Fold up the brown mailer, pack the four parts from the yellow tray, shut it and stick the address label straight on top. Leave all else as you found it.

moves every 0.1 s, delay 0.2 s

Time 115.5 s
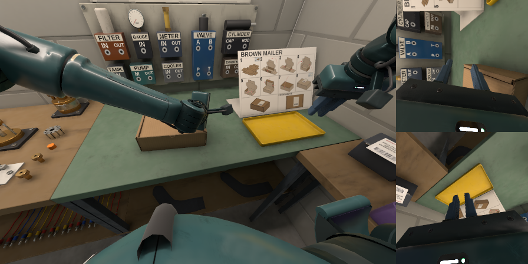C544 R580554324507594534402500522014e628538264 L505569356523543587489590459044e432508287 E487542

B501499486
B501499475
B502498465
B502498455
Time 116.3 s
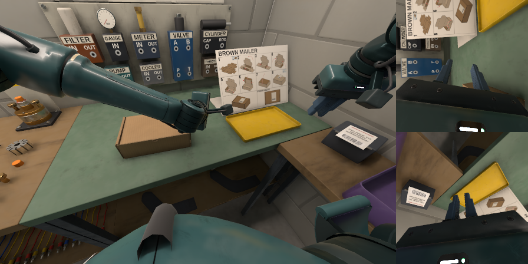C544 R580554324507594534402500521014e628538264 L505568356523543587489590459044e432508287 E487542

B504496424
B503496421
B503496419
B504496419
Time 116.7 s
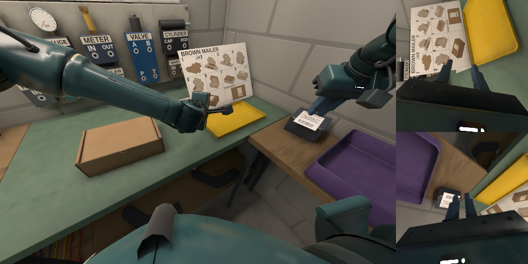C544 R580554324507594534402500521014e628538264 L505569356523543587489590459044e432508287 E487542

B504496420
B504496423
B504496426
B504496433
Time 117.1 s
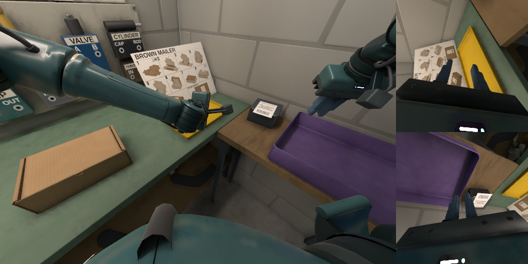C544 R580554324507594534402500521014e628538264 L505569356523543587489590459044e432508287 E487542

B503497440
B502497447
B502498455
B502498464
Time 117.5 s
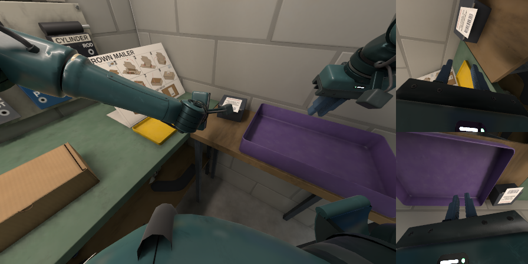C544 R580554324507594534402500521014e628538264 L505569356523543587489590459044e432508287 E487542

B501499475
B501499485
hold
hold
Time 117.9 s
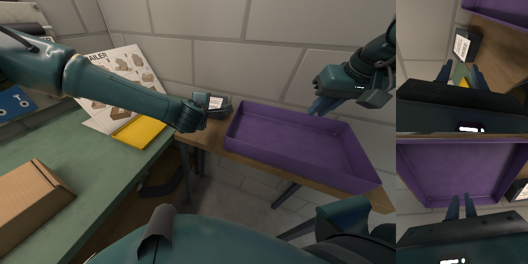C544 R580554324507594534402500521014e628538264 L505568356523543588489590459044e432508287 E487542

hold
hold
hold
L503508512500499500492
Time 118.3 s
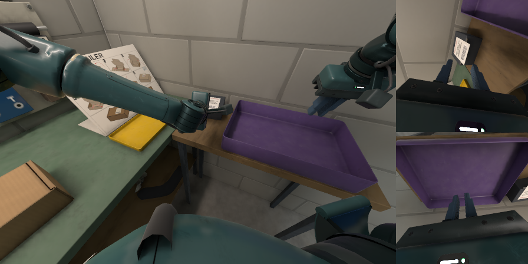C544 R580554324507594534402500521014e628538264 L505568356523543588489590459044e432508287 E487542

L505516524
L506519527
L506516524
L505512520
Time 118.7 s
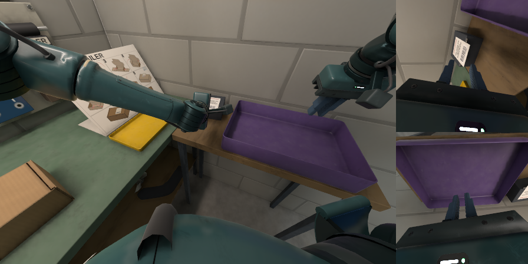C543 R580554324507594534402500521014e628538264 L506572361522543588489590459036e434512289 E487542

L505510518
L505509517e512510504
L504508516
L503505510
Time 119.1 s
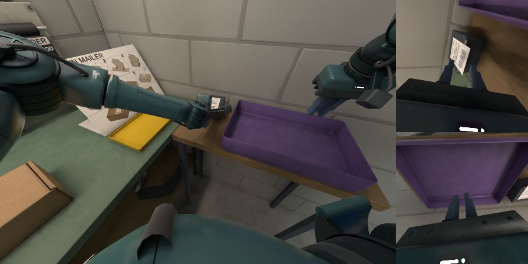C544 R580554324507594534402500521014e628538264 L509578371522543588489590459036e438519292 E487542

hold
L500500500
hold
L499500500500499499464
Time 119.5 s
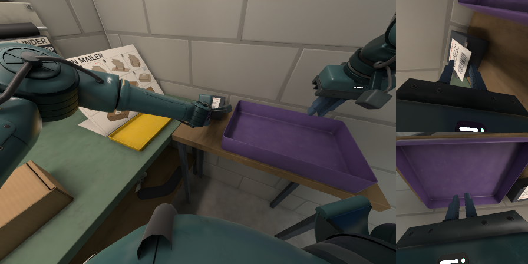C543 R580554324507594534402500521014e628538264 L510580375522543588489590459036e441521293 E487542

L500501500
L500501500500500500500
hold
L500499500
hold
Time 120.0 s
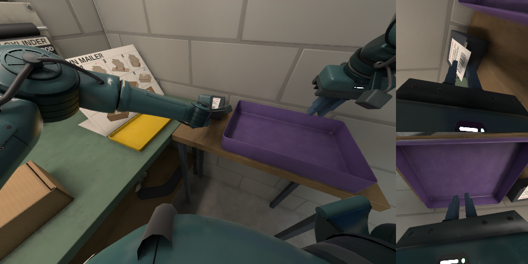C544 R580554324507594534402500521014e628538264 L510580375522542588490591459017e441522293 E487542

L500501499
hold
L500503498498499500500
L499495498496496500500
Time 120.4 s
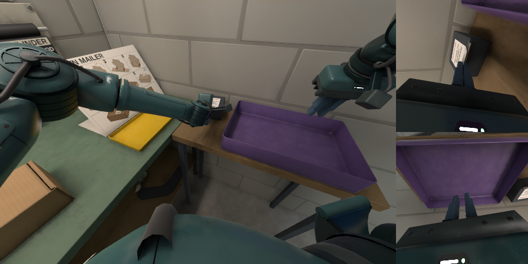C543 R580554324507594534402500521014e628538264 L510578376522541589490591461000e441521293 E487542

L498484498495493500500
L497475498495491500500
L498473499495490500500
L496469500494488501500e514478491
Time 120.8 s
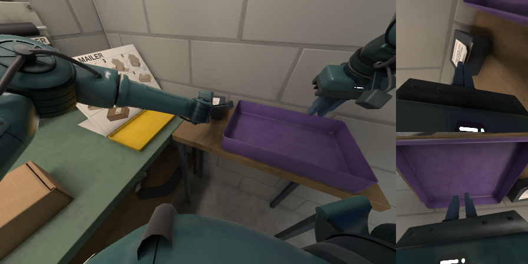C544 R580554324507594534402500521014e628538264 L509575375518544588491590457000e442518292 E487542

L493465497494486501500e513477489
L484470486495488501500e499476489
L473479476495490500500e483475488
L464488470497493500500
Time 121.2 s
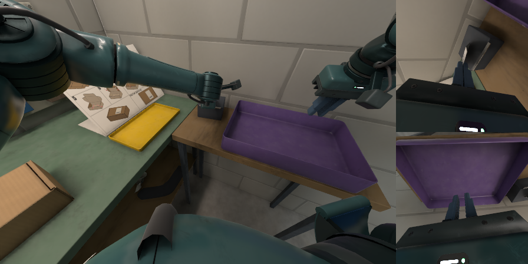C544 R580554324507594534402500521014e628538264 L508562375503551586499586449000e447509289 E487542

L462494467498495500500
L461497466498496500500
L460497465498496500500
L460497465498496500500e467483480
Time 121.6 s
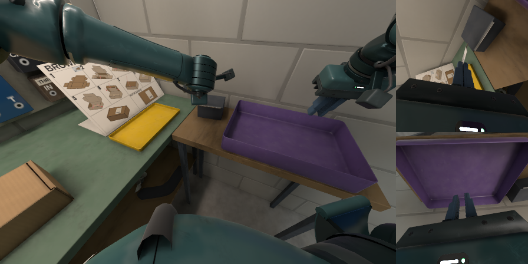C544 R580554324507594534402500521014e628538264 L494556362494555583505584445000e437499283 E487542

L464498468498496501500e471485480
L477499479e482492487
Le493497495
hold
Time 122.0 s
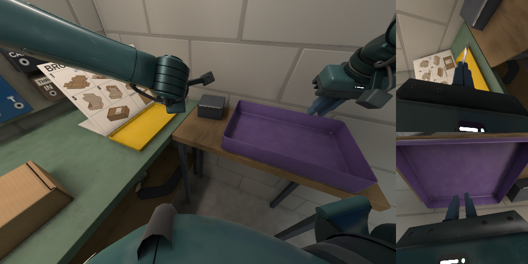C543 R580554324507594534402500521014e628538264 L479554348489557581508582444000e423492275 E487542

L500501501
hold
hold
hold
